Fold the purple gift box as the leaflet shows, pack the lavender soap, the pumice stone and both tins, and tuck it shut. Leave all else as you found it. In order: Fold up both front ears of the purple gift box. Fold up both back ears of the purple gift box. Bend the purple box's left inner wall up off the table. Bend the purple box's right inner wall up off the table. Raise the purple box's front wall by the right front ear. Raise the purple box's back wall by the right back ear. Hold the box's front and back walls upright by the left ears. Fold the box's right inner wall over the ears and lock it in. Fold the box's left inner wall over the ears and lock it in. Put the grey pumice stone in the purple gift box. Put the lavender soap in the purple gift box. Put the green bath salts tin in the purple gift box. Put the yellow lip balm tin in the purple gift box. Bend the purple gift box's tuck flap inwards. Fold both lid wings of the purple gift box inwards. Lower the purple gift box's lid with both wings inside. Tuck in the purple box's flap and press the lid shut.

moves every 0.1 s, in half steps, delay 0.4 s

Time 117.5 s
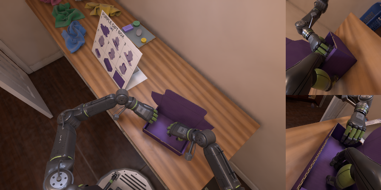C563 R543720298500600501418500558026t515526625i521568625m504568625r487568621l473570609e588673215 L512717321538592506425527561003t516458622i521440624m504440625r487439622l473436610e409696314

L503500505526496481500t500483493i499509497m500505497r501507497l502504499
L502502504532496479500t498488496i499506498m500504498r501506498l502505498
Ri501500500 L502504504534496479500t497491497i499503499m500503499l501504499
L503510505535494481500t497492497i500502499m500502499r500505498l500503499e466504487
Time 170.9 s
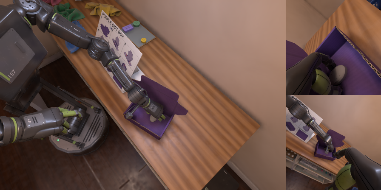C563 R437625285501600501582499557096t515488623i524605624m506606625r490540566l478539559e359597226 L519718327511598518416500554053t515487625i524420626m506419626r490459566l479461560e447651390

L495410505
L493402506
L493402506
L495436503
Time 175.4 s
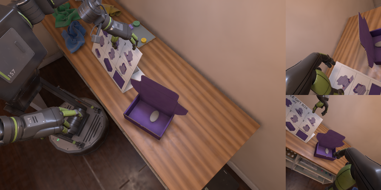C563 R437625286501600501582499557096t515488623i524605624m506606625r490540566l478539559e359597226 L481642391499599514401501490070t515496624i524411626m506411626r490459566l479461560e440603459

L508512605500466500500
L507516603500466498500
L507522601500466498500
L505526601500464498500
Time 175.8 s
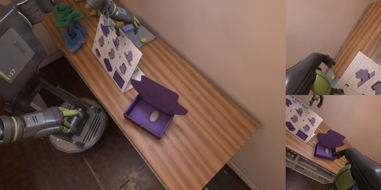C563 R437625286501600501582499557096t515488623i524605624m506606625r490540566l478539559e359597226 L482642411496599512405500469070t515496624i524411626m506411626r490459566l479461560e431605469

L504528598500462500500
L503530594500462500500
L502532588500464498500
L499536586501464498500
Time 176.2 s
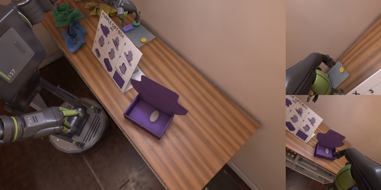C563 R437625286501600501582499557096t515488623i524605624m506606625r490540566l478539559e359597226 L485647437494599509418500443070t515496624i524411626m506411626r490459566l479461560e417608478

L496538581501464498500
L495538575500462498500
L494538571500462498500
L492540565501462498500
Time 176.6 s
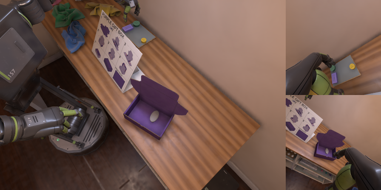C563 R437625286501600501582499557096t515488623i524605624m506606625r490540566l478539559e359597226 L486655457492599506437500422070t515496624i524411626m506411626r490459566l479461560e411609481

L490542562501462498500
L489542558500464500500
L488542554500464500500
L486542548501464498500
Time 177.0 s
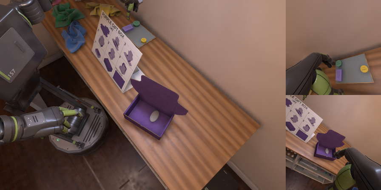C563 R437625286501600501582499557096t515488623i524605624m506606625r490540566l478539559e359597226 L485663472491600504458500409070t515496624i524411626m506411626r490459566l479461560e409610481

L483544543501464498500
L480544539501462498500
L480542537500462498500
L479542534500464500500
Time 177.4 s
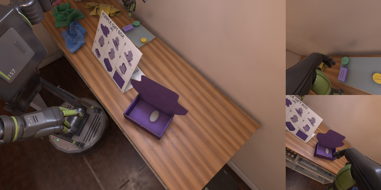C563 R437625286501600501582499557096t515488623i524605624m506606625r490540566l478539559e359597226 L483673485491600501485500401070t515496624i524411626m506411626r490459566l479461560e411610481

L478544530502464500500
L478544528501462498500
L478544528500462498500e524506488
L475544526500464500500e527508485
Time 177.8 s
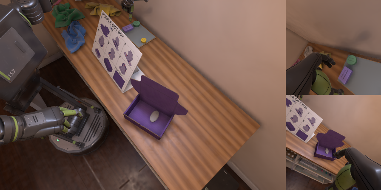C563 R437625286501600501582499557096t515488623i524605624m506606625r490540566l478539559e359597226 L480683494492600499513500401070t515496624i524411626m506411626r490459566l479461560e414612479

L479538525502466500500e525512484
L485522516502478500500
hold
hold
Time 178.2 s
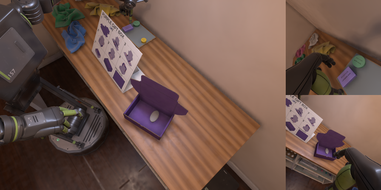C563 R437625286501600501582499557096t515488623i524605624m506606625r490540566l478539559e359597226 L475695501493600497544500410070t515496624i524411626m506411626r490459566l479461560e420614476

hold
L498498499
hold
L500512498t500496501m500501500
